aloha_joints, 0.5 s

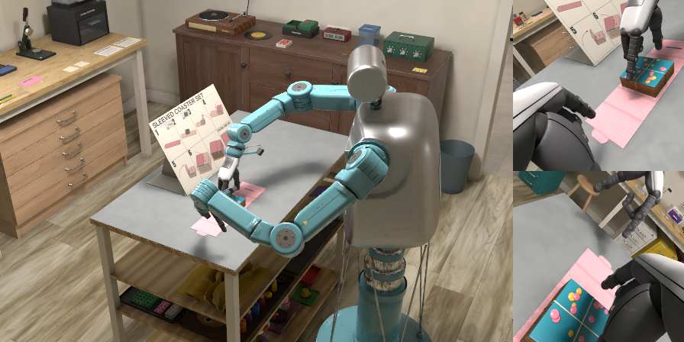R joints 92 16 -101 70 106 -42 -29, 565 11 60, 0 0 -100, 27 96 0, 71, tips 15 -12 123, 16 105 124, 6 43 75. L joints 52 36 -26 83 75 -83 -12, 551 223 93, -26 -23 -94, -76 64 5, 72, tips 15 12 123, 15 -105 124, 6 -44 75. Torso joints 267. Base. Camera -29 1857 1297, 22 -83 -51, -97 -25 -1
[0.914, 0.624, -0.462, 1.440, 1.313, -1.449, -0.210, 0.75, 0.015, 0.012, 0.123, 0.015, -0.105, 0.124, 0.006, -0.044, 0.075, 1.613, 0.278, -1.764, 1.217, 1.849, -0.728, -0.510, 0.74, 0.015, -0.012, 0.123, 0.016, 0.105, 0.124, 0.006, 0.043, 0.075, 0.267, 0.000, 0.000, 0.000]

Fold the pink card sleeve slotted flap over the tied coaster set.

[0.911, 0.623, -0.463, 1.435, 1.312, -1.446, -0.215, 0.50, 0.015, -0.004, 0.123, 0.015, -0.086, 0.120, 0.006, -0.044, 0.074, 1.694, 0.332, -1.903, 1.366, 1.696, -0.586, -0.136, 0.52, 0.016, 0.006, 0.122, 0.016, 0.094, 0.126, 0.007, 0.043, 0.074, 0.269, 0.000, 0.000, 0.000]
